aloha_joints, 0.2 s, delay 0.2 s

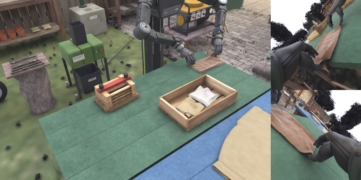R joints 65 46 -113 118 -12 -69 107, 481 -134 30, 37 3 -93, 92 8 37, 34, tips 12 16 105, 18 62 105, 4 62 105, -10 63 102, -23 65 92. L joints 57 51 -94 100 23 -5 41, 509 101 29, 25 -32 -91, -57 71 -41, 33, tips 12 -17 105, 18 -62 105, 3 -62 105, -10 -63 102, -23 -64 92. Torso joints 744. Base. Camera 1391 -1245 858, -66 44 -60, 59 80 -6
[0.999, 0.895, -1.647, 1.740, 0.405, -0.090, 0.721, 0.40, 0.012, -0.017, 0.105, 0.018, -0.062, 0.105, 0.003, -0.062, 0.105, -0.010, -0.063, 0.102, -0.023, -0.064, 0.092, 1.133, 0.808, -1.964, 2.062, -0.213, -1.201, 1.863, 0.42, 0.012, 0.016, 0.105, 0.018, 0.062, 0.105, 0.004, 0.062, 0.105, -0.010, 0.063, 0.102, -0.023, 0.065, 0.092, 0.744, 0.000, 0.000, 0.000]

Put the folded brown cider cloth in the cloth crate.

[0.991, 0.930, -1.640, 1.778, 0.400, -0.094, 0.718, 0.44, 0.012, -0.015, 0.105, 0.018, -0.063, 0.105, 0.003, -0.063, 0.105, -0.010, -0.064, 0.102, -0.023, -0.064, 0.092, 1.124, 0.833, -1.968, 2.115, -0.230, -1.233, 1.857, 0.42, 0.012, 0.016, 0.105, 0.018, 0.062, 0.105, 0.004, 0.063, 0.105, -0.010, 0.063, 0.102, -0.023, 0.065, 0.092, 0.744, 0.000, 0.000, 0.000]
